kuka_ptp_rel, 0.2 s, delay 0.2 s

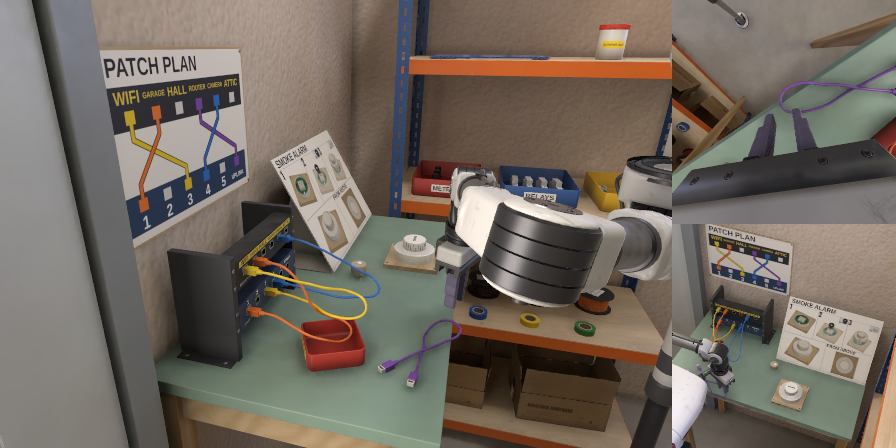R joints -63 102 86 145 -98 -81 -63, 524 -55 959, 4 -1 -100, 32 95 0, 24. Torso joints 668. Camera 476 733 1407, 32 -87 -37, -94 -35 0

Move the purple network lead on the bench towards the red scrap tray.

PTP_REL {A1 0.88, A2 -0.92, A3 3.55, A4 0.08, A5 3.41, A6 1.21, A7 -0.46}
SET_torso({t1 1.0})
